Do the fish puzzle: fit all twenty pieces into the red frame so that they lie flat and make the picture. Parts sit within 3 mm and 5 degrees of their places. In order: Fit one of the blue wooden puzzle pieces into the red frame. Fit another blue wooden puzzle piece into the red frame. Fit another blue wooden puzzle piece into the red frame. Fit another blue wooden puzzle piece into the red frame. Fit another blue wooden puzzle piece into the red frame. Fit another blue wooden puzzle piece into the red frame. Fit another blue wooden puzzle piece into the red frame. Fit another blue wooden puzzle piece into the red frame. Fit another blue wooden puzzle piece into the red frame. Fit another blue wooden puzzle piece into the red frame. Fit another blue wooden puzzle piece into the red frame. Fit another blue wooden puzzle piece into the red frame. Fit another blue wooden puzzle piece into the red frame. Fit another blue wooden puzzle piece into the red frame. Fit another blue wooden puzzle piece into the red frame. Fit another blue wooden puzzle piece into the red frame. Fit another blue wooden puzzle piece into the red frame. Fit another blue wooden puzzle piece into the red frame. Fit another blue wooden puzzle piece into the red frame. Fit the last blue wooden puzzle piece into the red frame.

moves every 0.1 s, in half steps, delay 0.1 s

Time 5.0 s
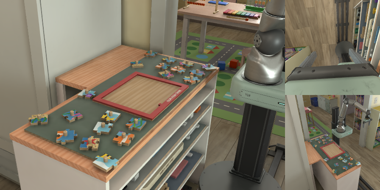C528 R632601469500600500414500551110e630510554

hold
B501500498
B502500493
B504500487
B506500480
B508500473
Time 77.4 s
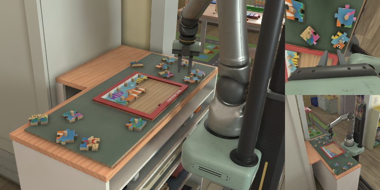C528 R552645587500600499599500483030e567534516

R527518514502492500500
R512516507500496500500
R504512502
R500506500
hold
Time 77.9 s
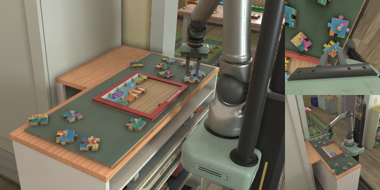C528 R557649590500600500599500488030e572533521

hold
hold
R500512500
R500522500
R500520500
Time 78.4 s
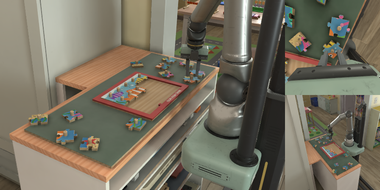C528 R557651590500600500599500488030e573533522

R498514500
hold
R500502500
hold
R500500500500500500470
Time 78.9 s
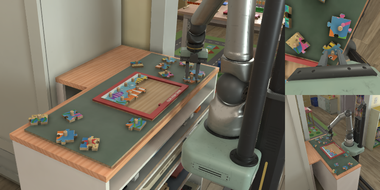C528 R557653590500600500599500488030e578533527

hold
hold
hold
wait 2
R500484500
R496466498e453500455
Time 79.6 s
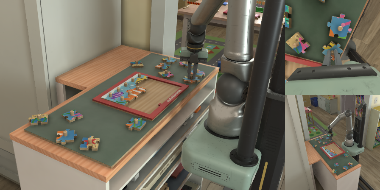C528 R557653590500600500599500488011e578533527

R480456493500496500500e449504445
R463454486500492500500e453506443
R438466476500488500500
R418480469500484500500
R404492464500480500500
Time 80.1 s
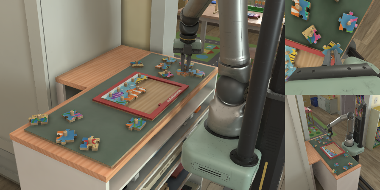C528 R544642585500600500600500497011e564535511

R395498460500480500500e502500502
R393500460498480500500e509496521
R396500462498480502500e500498526
R406504466500482502500e475504510
R418510471500484502500e451512491
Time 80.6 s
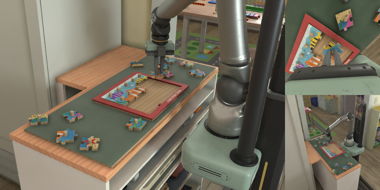C528 R515642574501600500599499516011e561535513

R441518480500486502500
R463522486498490502500
R482520493498494500500
R492518498500498500500
R498514500
